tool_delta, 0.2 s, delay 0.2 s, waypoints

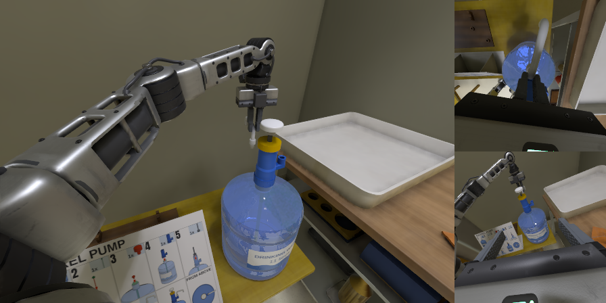R 338 113 20, -35 33 87, 93 11 34, 110. L 84 239 523, 0 100 -1, 99 0 15, 12. Base. Head 34 32. Camera 1266, 0 53 85, 100 0 0

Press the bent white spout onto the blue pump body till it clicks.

R500500500 L459544477500500533498 B500500500 E499500
